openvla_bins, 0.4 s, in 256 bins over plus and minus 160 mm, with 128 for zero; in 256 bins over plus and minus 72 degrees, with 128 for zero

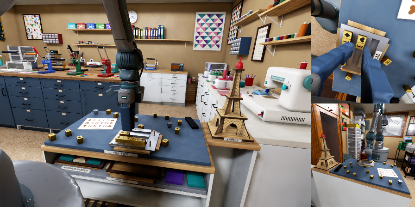R -99 87 616, -4 97 24, 16 -23 96, 24. Base. Camera 340, 3 -95 -30

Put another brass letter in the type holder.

112 116 154 131 82 114 84 128 128 128
